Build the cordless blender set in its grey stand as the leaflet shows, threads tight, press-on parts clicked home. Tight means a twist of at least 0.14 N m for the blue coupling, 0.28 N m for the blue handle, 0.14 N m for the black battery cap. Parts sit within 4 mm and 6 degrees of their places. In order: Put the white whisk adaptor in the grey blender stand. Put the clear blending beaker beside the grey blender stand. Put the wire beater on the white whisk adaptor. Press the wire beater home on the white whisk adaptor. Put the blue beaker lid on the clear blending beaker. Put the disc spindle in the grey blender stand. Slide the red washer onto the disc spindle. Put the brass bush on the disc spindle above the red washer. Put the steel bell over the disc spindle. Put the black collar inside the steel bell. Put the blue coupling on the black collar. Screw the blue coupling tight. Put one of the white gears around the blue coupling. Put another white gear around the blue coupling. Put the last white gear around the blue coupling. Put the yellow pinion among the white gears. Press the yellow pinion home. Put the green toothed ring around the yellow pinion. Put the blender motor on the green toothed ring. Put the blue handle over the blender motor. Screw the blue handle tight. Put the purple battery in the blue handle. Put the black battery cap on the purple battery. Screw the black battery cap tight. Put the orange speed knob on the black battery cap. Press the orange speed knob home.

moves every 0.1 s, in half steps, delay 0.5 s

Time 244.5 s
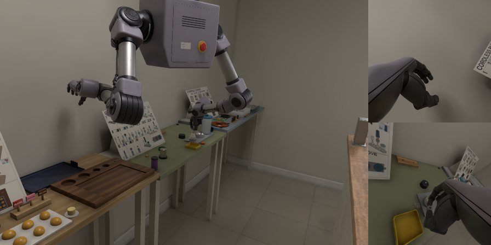C514 R522620680499600500475499597002t515533608i522556609m505544567r488542560l473539554e576550592 L380559571458574552531566431040t515481624i523426625m505425625r487425622l466425609e457546466

R471468598495472505500t501505498r500501498
R479488608495472503500i500495498r500500499
R500498604493472503500i500495497
R525500602493470503500t502506498i500494496
R556500594495470503500
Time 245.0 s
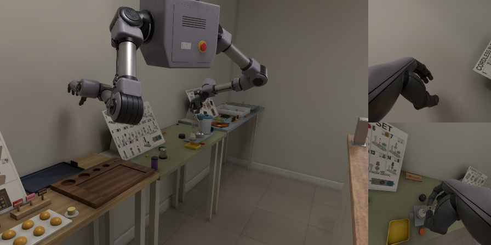C514 R521594685495600496451501587002t515533608i522556610m505544565r488542558l472539553e599522618 L380559572458574552531566431040t515481624i523426625m505425625r487425622l466425609e456545466

R574504583495470503500m500501499
R576522567496472501500r500500499
R563544552498474502500
R537558528498480502500
R516558512498486500500
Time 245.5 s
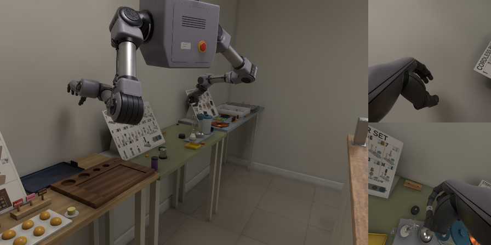C514 R520590712494599489430504571002t515533608i522556610m505544563r488543556l472540551e588523636 L380559572457574552531566431040t515481624i523426625m505425625r487425622l466425609e457546467

R504540501498492498500
R500518498
Rt501505498l500500499
Rt501503499i500497498m500500501r500500501
Rm500499502r500500502l500499501
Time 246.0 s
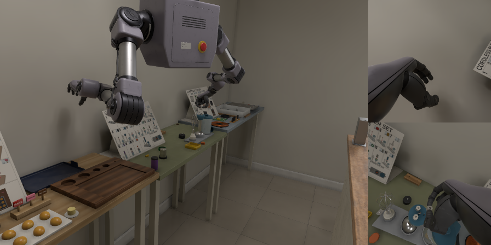C514 R536597728494598483415504552002t515533608i522556609m505545562r488543556l472540551e572527648 L380559572457574552531566431040t515481624i523426625m505425625r487425622l466425609e457546467

Rm500499503r500499503l500499503
R500500500m500499503r500499503
R498500500m500500503
hold
hold
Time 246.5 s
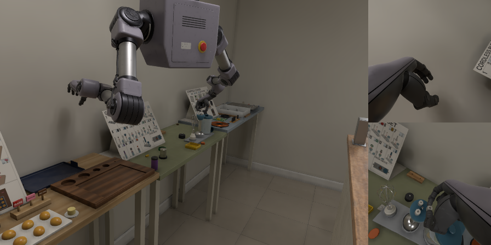C514 R536603728496598482413505549002t515533608i522556609m505545563r488543556l472540551e567530650 L380559572458574552531566431040t515481624i523426625m505425625r487425622l466425609e457546466

hold
hold
R500504500
R500506500
R498508500
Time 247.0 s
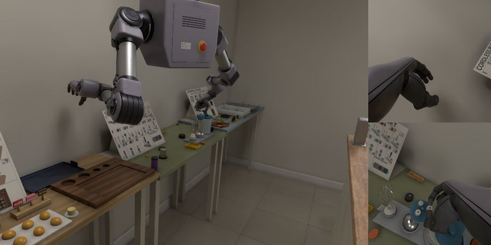C514 R536603728496598483413505549002t515533608i522556609m505544567r488542559l472539554e567530650 L380559572458574552531566431040t515481624i523426625m505425625r487425622l466425609e457546466

R500506500
R500506500
R500504500
R500504500
R500504500
R500504500
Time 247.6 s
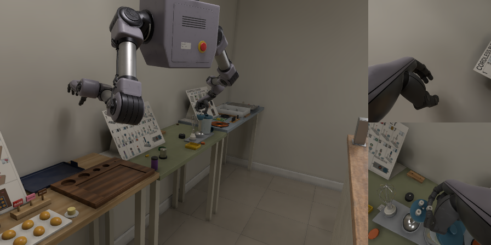C514 R536604728496598483413505549002t515533608i522556609m505544567r488542559l472539554e566530650 L380559572458574552531566431040t515481624i523426625m505425625r487425622l466425609e457546466

R500504500
R500506500
R500508500
R500508500
hold
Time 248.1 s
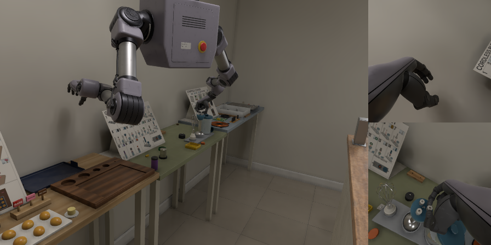C514 R536605728496598483413505549002t515533608i522556609m505544567r488542559l472539554e565531650 L380559572458574552531566431040t515481624i523426625m505425625r487425622l466425609e457546466

R500502498
hold
hold
hold
Rt501502500i500498499
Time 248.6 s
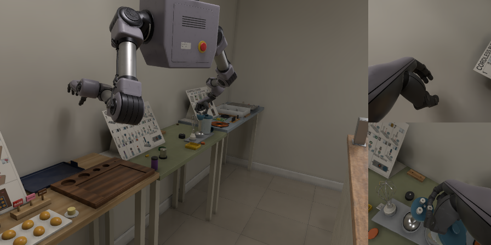C514 R536607728496598483413505549002t515533608i522556609m505544567r488542559l472539554e563531651 L380559572458574552531566431040t515481624i523426625m505425625r487425622l466425609e457546466

R500500500t500501500i500499500
Rt500499500i500501500
hold
Rt500499500i500501500
Rt500499500i500501500
Rt500498500i500502500
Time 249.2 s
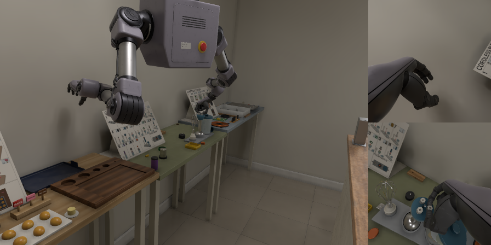C514 R536607728496598483413505549002t515533608i522556609m505544567r488542559l472539554e563531650 L380559572458574552531566431040t515481624i523426625m505425625r487425622l466425609e457546466

hold
Rt501500500i500502500m500499503r500499503l500499502
Rt500501500i500502500m500499505r500499505l500499504
R499492496m500500505r500499505l500499504
R491472484502504500500t500501500l500499503
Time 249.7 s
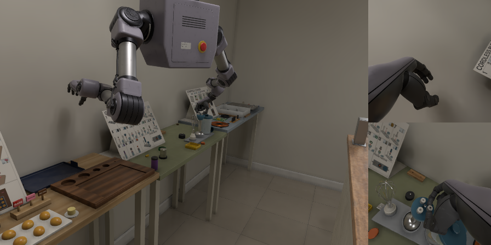C514 R536607728496598483413505549005t515532609i522558610m505544567r488542559l472539554e563531650 L380559572458574552531566431040t515481624i523426625m505425625r487425622l466425609e457546466

R483456466504512499500t500498500i500503500m500500502r500500502l500499502
R473462445509522498500t500495500i500505500r500500501
R460470430511528498500
R452476420511530498500i500503500
R451476414511532498500
